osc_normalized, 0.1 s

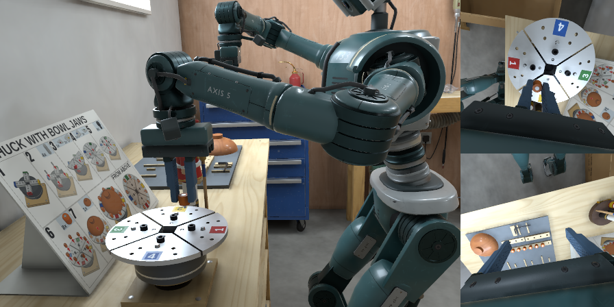R 402 -108 283, 0 0 -100, 0 100 0, 110. L 443 402 162, -1 0 -100, 100 -7 -1, 19. Base. Camera 281 1023 403, 12 -96 -26, -99 -11 -6

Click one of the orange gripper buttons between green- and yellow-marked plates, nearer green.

[0.000, 0.000, 0.000, 0.000, 0.000, 0.000, -1.00, 0.141, -0.016, 0.000, -0.003, 0.002, 0.012, 1.00, 0.000, 0.000, 0.000]
